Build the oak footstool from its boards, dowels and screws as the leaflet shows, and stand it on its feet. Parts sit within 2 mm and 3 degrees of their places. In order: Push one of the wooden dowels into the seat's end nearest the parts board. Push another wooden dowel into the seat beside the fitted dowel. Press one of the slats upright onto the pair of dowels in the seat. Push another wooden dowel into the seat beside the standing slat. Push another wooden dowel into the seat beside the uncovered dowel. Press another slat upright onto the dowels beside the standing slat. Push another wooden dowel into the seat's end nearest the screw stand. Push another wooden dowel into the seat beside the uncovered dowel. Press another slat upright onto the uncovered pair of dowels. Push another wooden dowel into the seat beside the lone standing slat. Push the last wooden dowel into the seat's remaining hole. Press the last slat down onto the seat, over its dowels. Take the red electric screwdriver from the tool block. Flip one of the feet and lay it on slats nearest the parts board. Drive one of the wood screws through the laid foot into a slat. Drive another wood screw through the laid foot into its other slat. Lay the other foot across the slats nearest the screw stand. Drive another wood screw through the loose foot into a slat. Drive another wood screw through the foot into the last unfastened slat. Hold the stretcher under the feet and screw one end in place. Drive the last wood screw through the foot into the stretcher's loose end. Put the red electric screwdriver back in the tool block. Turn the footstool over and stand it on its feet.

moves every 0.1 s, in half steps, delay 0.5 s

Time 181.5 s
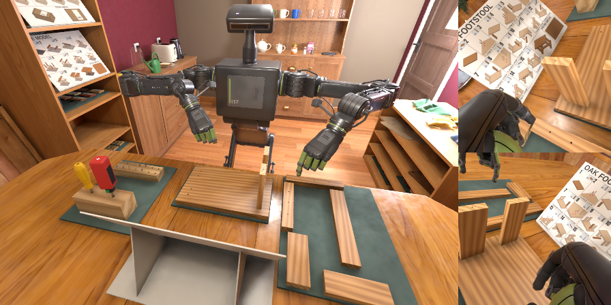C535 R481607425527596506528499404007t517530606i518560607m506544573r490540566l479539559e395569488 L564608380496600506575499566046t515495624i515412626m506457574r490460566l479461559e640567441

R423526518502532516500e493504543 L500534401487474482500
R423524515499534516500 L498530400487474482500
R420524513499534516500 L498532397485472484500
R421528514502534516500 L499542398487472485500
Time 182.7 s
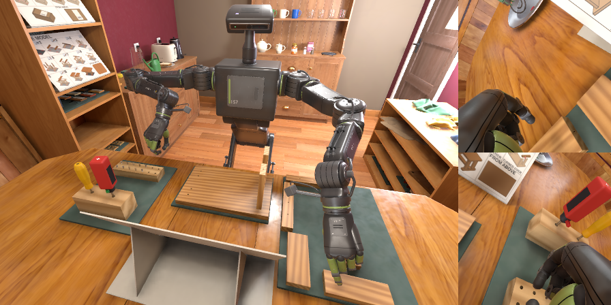C535 R427624434494600500453497412005t517532606i518561608m506543574r490540566l479539560e391572515 L567633318532594492527499596046t515495624i515412626m506457574r490460566l479461559e594575411

R468546505500514506500
R486530503499506504500
R497508503
hold
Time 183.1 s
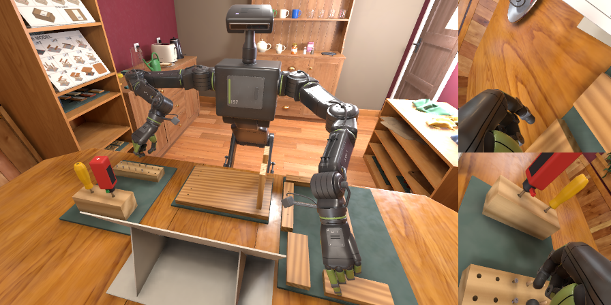C535 R409630437483599503432491427005t517532606i518561608m506543574r490540566l479539560e391574518 L566636317533594491526500597046t515495624i515412626m506457574r490460566l479461559e593576411

hold
hold
hold
L501500501
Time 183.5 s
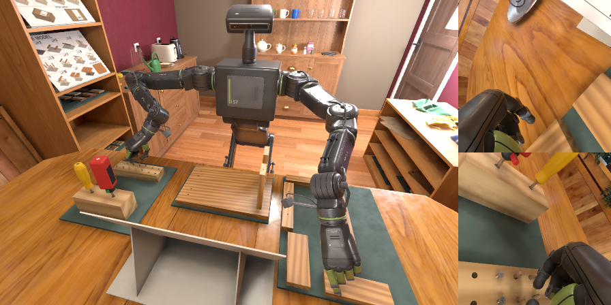C535 R402638438480598505426488433005t517532606i518561608m506543574r490540566l479539560e391575517 L566636317533594491526500597046t515495624i515412626m506457574r490460566l479461559e593576411

R501496499 L503500500
hold
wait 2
R503510503
R502522504e500498492
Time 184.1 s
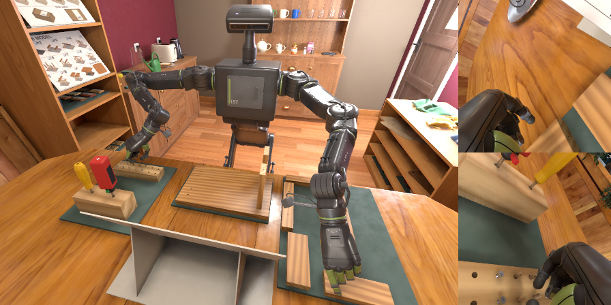C535 R403638438480598505426488433005t517532606i518561608m506543574r490540566l479539560e391575517 L566637317533594491526500597046t515495624i515412626m506457574r490460566l479461559e593576411

R500528503
R500524500
R501514501
hold
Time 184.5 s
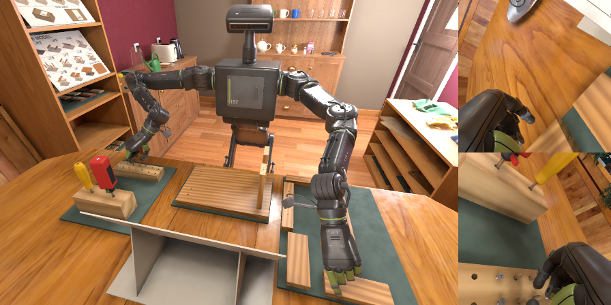C535 R403639438480598505426488433005t517532606i518561608m506543574r490540566l479539560e391576516 L566637317533594491526500597046t515495624i515412626m506457574r490460566l479461559e593576411

R502498504
hold
hold
hold
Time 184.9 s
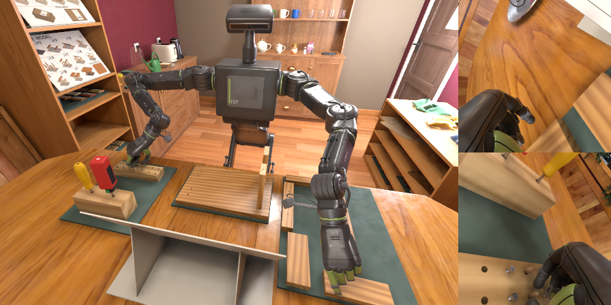C535 R402644438479598505427488433005t517532606i518561608m506543574r490540566l479539560e391576515 L567637317533594491526500597046t515495624i515412626m506457574r490460566l479461559e593576411

Rt500503500i500496500
Rt500504500i500495500
Rt500504500i500495500
Ri501495500
Rt500502500i501495500
Ri500497500
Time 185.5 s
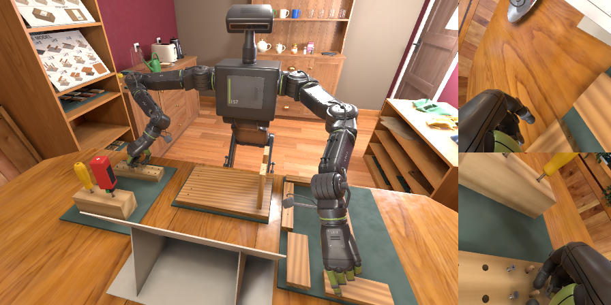C535 R402644438479598505426488433005t517532606i518561608m506543574r490540566l479539560e391576515 L567637317533594491526500597046t515495624i515412626m506457574r490460566l479461559e593576411

Rt500499499i500498498r500500499l500500499
Rt500501498i500497497m500500497r500500497l500500497
hold
R501488501t501504498i501497499m500500497r500500497l501500497 L497496503
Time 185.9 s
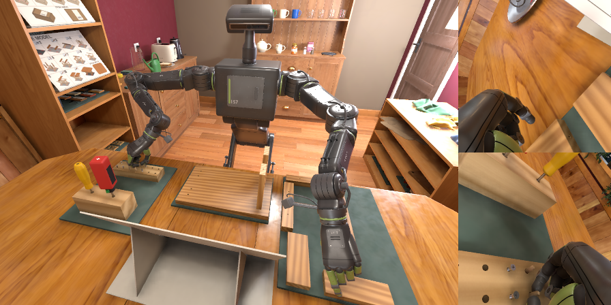C535 R402644438479598505426488433000t518537607i519555609m506543574r490540566l479539560e391576515 L567637317533594491526500597046t515495624i515412626m506457574r490460566l479461559e593576411

R501474501m500500497r500500497 L495496506
R501462501m500500497r500500497l500501498 L496498504
R503454500t500503499i500497499m500500497l500501498 L500498503
R521454487r500501498
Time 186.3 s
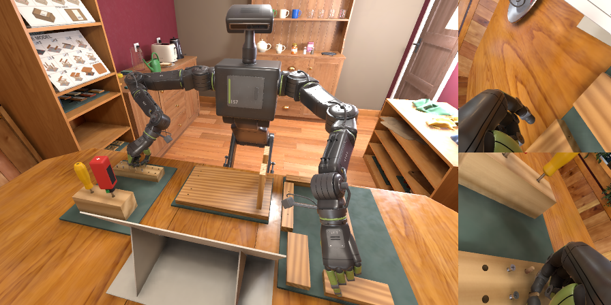C535 R402644438479598505426488433000t517536606i519554607m506543572r490540564l479539558e391576515 L567637317533594491526500597046t515495624i515412626m506457574r490460566l479461559e593576411

R544458470500498500500
R564474455501496501500
R576488448501496501500
R580496444
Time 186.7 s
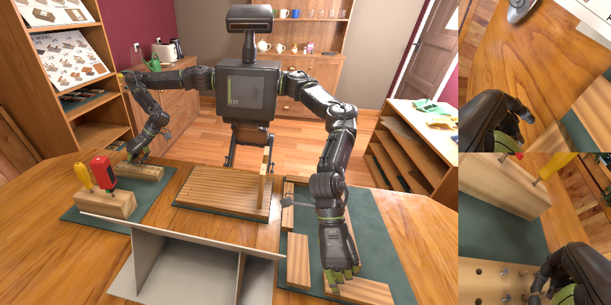C535 R402638438480598505426488433000t518537606i519554608m506543569r490540561l479540555e391574517 L566636317533594491526500597046t515495624i515412626m506457574r490460566l479461559e593576411

R583498444500496500500e529506393
R582498445e535502398
R579496445500496500500
R582498445
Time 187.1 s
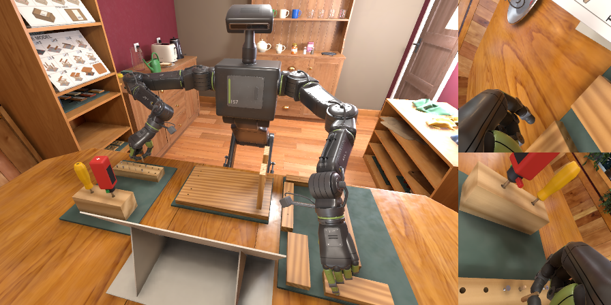C535 R413631431479598505428488432000t517537606i519553608m506543567r490541560l479540554e392576501 L565636317533594491526500597046t515495624i515412626m506457574r490460566l479461559e593576410

R583498444500496500500
R580498444499496499500
R580498444499496499500e565504424
R573510451e564508434
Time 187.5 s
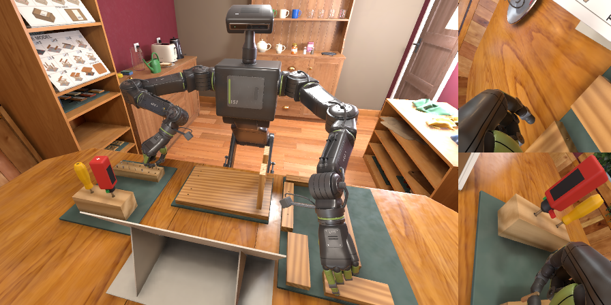C535 R431631418479598504429488430000t517537606i519553608m506543567r490541559l479540554e400577479 L565636317533594491526500597046t515495624i515412626m506457574r490460566l479461559e593576411

R562524457500496500500e555512450
R539538473
R518544490
R503532500
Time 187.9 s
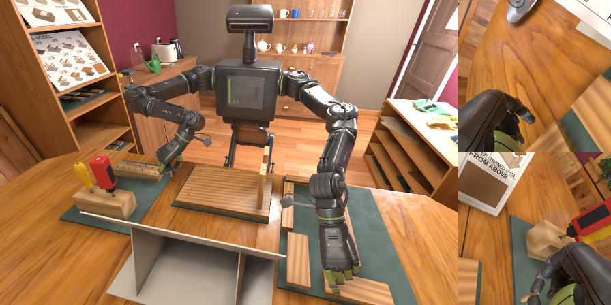C535 R448631405479598504431488428000t517537606i519553608m506543567r490541559l479540554e413579461 L566637317533594491526500597046t515495624i515412626m506457574r490460566l479461559e593576411

hold
hold
hold
hold
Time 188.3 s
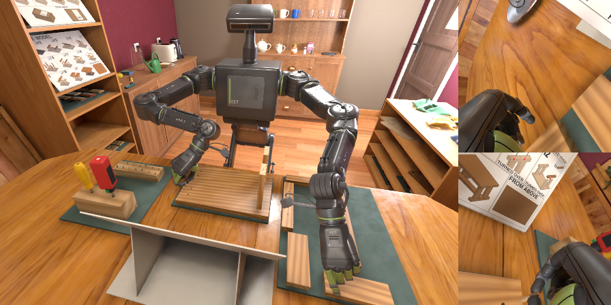C535 R460638397479598504433489427000t517537606i519553608m506543567r490541559l479540554e422583453 L566637317533594491526500597046t515495624i515412626m506457574r490460566l479461559e593576411

hold
hold
R497500503 L497496503
hold
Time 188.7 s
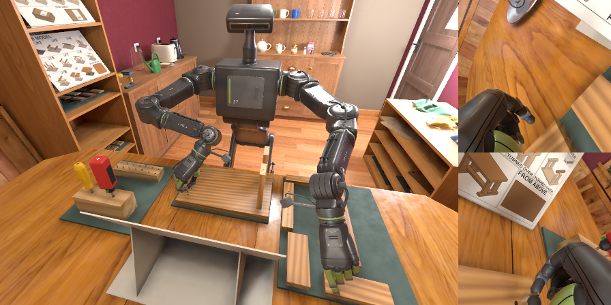C535 R460640397479598504433488427000t517537606i519553608m506543567r490541559l479540554e422584454 L566637317533594491526500597046t515495624i515412626m506457574r490460566l479461559e593576411

L499496504
hold
hold
hold
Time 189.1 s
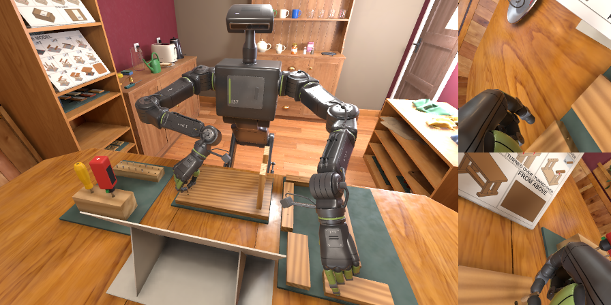C535 R460640397479598504433488427000t517537606i519553608m506543567r490541559l479540554e422584454 L566637317533594491526500597046t515495624i515412626m506457574r490460566l479461559e593576411

hold
hold
hold
hold
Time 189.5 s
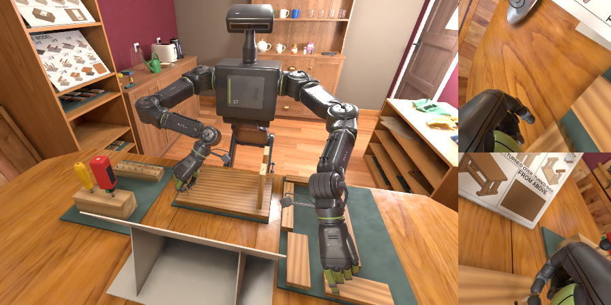C535 R460641397479598504433488427000t517537606i519553608m506543567r490541559l479540554e422584454 L565636317533594491526500597046t515495624i515412626m506457574r490460566l479461559e593576411

Rt502502500i501497498m500501499
hold
Rt501503499i501496498
R502500504496500499500m500500499r500501499l500501499
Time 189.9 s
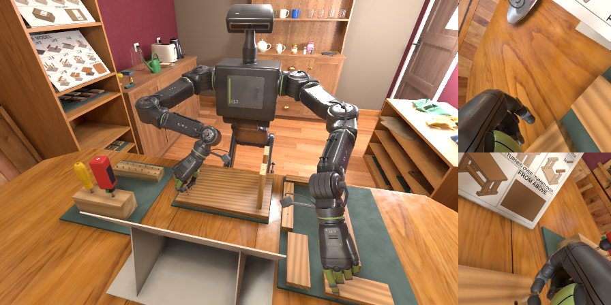C535 R460641397479598504433488427000t517537606i519553608m506543567r490541559l479540554e422584454 L565636317533594491526500597046t515495624i515412626m506457574r490460566l479461559e593576411

R503504506493500499500t500504498
R503506506492500500500m500500499r499501498
R503504503492500500500l500500499
R500504503m500500499
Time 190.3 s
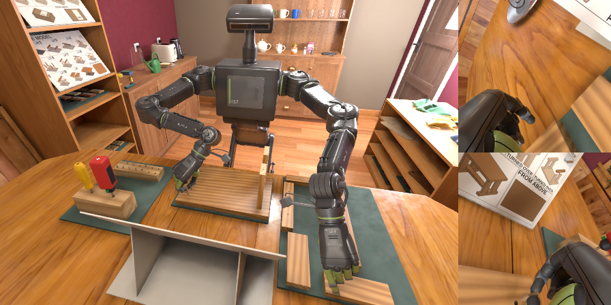C535 R460641397479598504433488427000t519536606i519553608m506544566r490541559l479540554e422584454 L565636317533594491526500597046t515495624i515412626m506457574r490460566l479461559e593576411

R497504503499500499500
R496504502
R494504503
R496504502
